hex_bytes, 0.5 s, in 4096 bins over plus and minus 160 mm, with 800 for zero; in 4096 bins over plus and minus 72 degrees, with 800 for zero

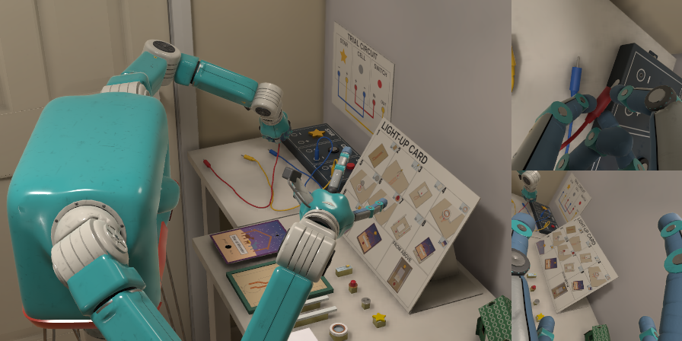R 123 727 1198, 30 11 95, 94 12 -31, 126, tips 0 -73 123, 72 0 123, 0 72 123, -72 0 123. L 42 1094 2099, 14 81 57, -12 -56 82, 0, tips 0 25 123, 10 0 126, 0 17 79, -11 0 125. Base. Camera 1159, -1 50 87, 100 2 0

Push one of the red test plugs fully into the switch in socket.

8008008008008008000008008008008008008008008008008008008006417FA8E4802781868FFF800800800800800800800800800800800800800800800
